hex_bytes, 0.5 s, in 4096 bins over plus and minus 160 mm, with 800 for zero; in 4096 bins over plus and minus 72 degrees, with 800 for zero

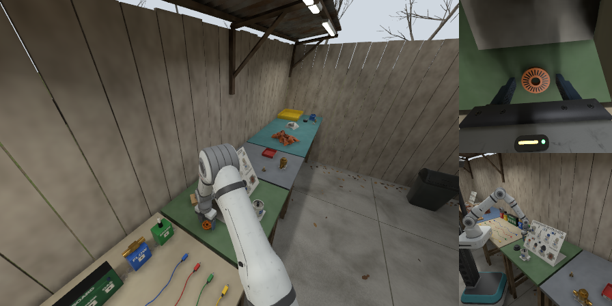R -123 777 560, 0 100 1, 84 0 -54, 76. Base. Camera 795, 0 51 86, 100 0 0

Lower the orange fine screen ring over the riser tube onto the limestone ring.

8027FE80E8008008008D1800800800
